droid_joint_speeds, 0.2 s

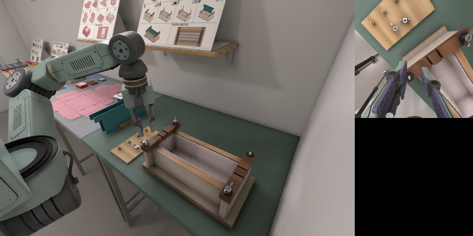R joints -75 107 55 129 54 103 65, 522 18 163, 2 -2 -100, 78 -62 3, 26. Torso joints 618. Base. Camera 252 -349 478, 64 55 -54, 62 -78 -5

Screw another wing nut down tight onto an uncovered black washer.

[-0.65, -0.14, 0.41, 0.11, 0.34, -0.22, -0.47, 0.78, -0.002, 0.000, 0.000, 0.00]
